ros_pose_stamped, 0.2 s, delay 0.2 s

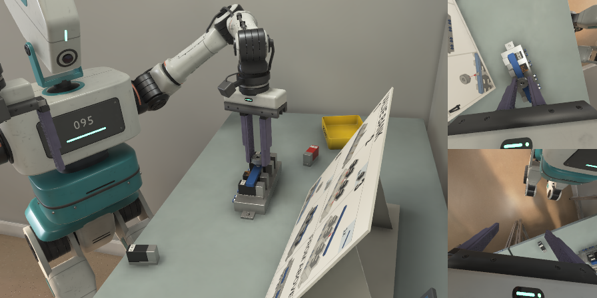R 340 -190 193, 0 0 -100, 0 100 0, 128. L 472 264 86, 0 0 -100, -96 -29 0, 29. Base. Camera 1043 -260 532, -70 53 -47, 64 76 -9
right_pose: {position: {x: 0.3401, y: -0.1902, z: 0.1931}, orientation: {x: 0.000, y: -1.000, z: 0.000, w: 0.000}}
right_gripper: {position: 0.1280}
left_pose: {position: {x: 0.4724, y: 0.2644, z: 0.0862}, orientation: {x: 0.803, y: -0.596, z: 0.003, w: 0.000}}
left_gripper: {position: 0.0290}
base: {forward: 0.0000, left: 0.0000, turn_left: 0.000}

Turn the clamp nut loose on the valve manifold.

right_pose: {position: {x: 0.3401, y: -0.1900, z: 0.1932}, orientation: {x: 0.000, y: -1.000, z: 0.000, w: 0.000}}
left_pose: {position: {x: 0.4725, y: 0.2644, z: 0.0862}, orientation: {x: 0.824, y: -0.567, z: 0.002, w: 0.001}}
left_gripper: {position: 0.0430}
base: {forward: -0.0001, left: 0.0000, turn_left: 0.000}
